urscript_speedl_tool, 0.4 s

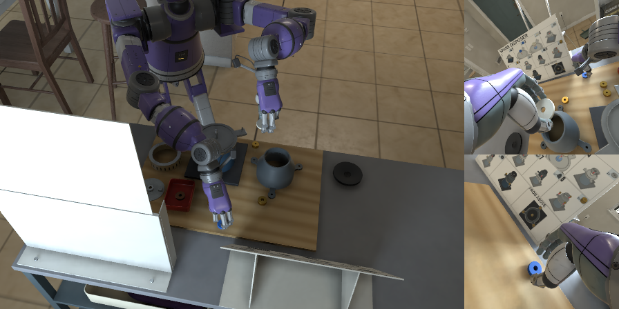R -22 1095 683, 1 100 -2, 30 -2 -95, 38, tips 15 20 125, 24 73 125, 7 73 126, -10 40 66. L 102 894 890, 0 100 0, -21 0 98, 39, tips 15 -21 124, 24 -74 125, 6 -74 125, -10 -43 56. Base. Camera 1148, 0 76 65, 100 -1 0

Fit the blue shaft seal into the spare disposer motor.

speedl(in_tool([0.000, 0.000, 0.007, 0.00, 0.00, 0.00]), a=5) # right
rq_move(154) # right
set_thumb([0.000, 0.000, 0.000]) # right
set_index([0.000, 0.000, 0.000]) # right
set_middle([0.000, 0.000, 0.000]) # right
set_ring([0.000, 0.000, 0.000]) # right
speedl(in_tool([0.000, 0.000, 0.000, 0.00, 0.00, 0.00]), a=5) # left
rq_move(192) # left
set_thumb([0.000, 0.000, 0.000]) # left
set_index([0.000, 0.000, 0.000]) # left
set_middle([0.000, 0.000, 0.000]) # left
set_ring([0.000, 0.000, 0.000]) # left
set_base([0.000, 0.000, 0.000])
